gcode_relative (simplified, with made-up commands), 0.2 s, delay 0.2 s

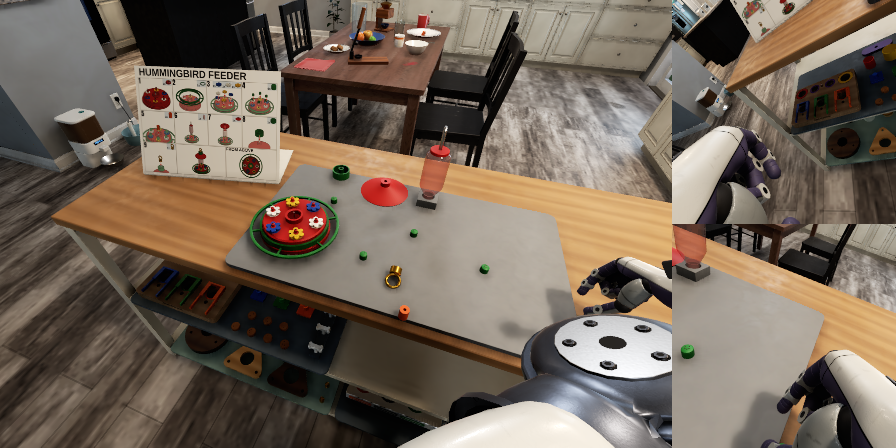R 136 -585 71, 29 24 -93, 65 -76 1, 15, tips 15 25 125, 15 67 126, 6 43 74, -10 40 66, -22 39 60. L 450 340 76, 8 -4 -100, -90 42 -9, 23, tips 17 -20 106, 16 -73 108, 6 -44 74, -10 -40 66, -21 -39 59. Base. Head -33 44. Camera 119 -45 546, 61 -39 -69, -54 -84 0

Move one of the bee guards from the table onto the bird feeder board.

T1 G91 G1 X-1.3 Y-0.5 Z-0.6 A0.5 B-0.1 C-0.1 S14.9
T2 G91 G1 X0.0 Y0.0 Z0.0 A0.0 B0.0 C0.0 S23.3
